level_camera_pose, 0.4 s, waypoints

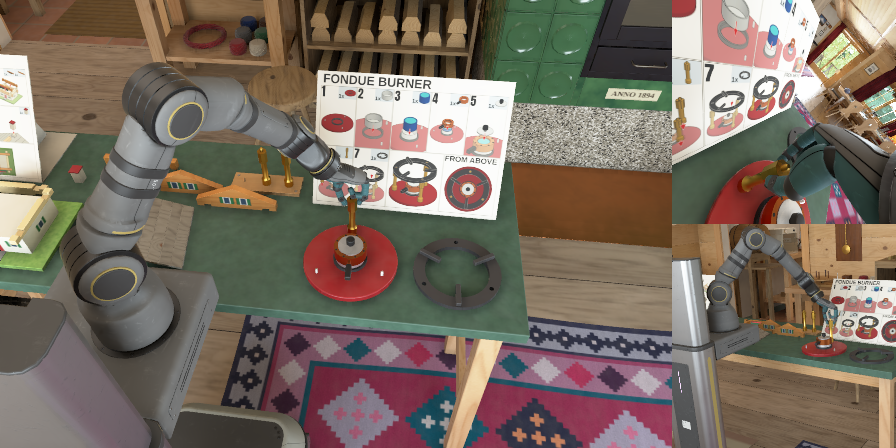R 10 827 816, 0 100 0, 100 0 5, 9, tips 13 24 104, 13 53 105, 5 37 60. Base. Camera 936, -2 74 67, 100 3 0
R503707454500600500600500505009t500500500i500500500m500500500 B500500500

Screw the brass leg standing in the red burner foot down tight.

R503707454500600500568500427000t500511497i502488497m500500496
